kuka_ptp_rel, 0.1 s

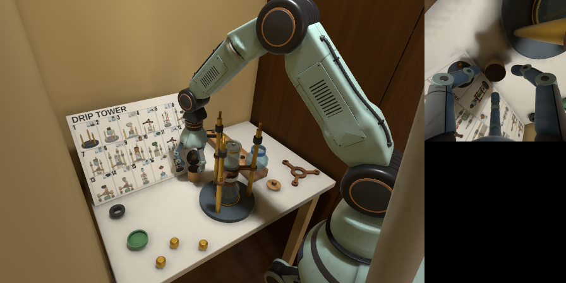R joints 0 28 102 0 40 -99, 476 -3 80, -1 0 -100, -15 99 0, 65, tips 0 -40 147, 35 20 147, -35 20 146. Torso joints 217. Base. Camera 15 539 659, 48 -67 -56, -80 -60 4

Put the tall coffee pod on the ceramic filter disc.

GRIP(64.9)
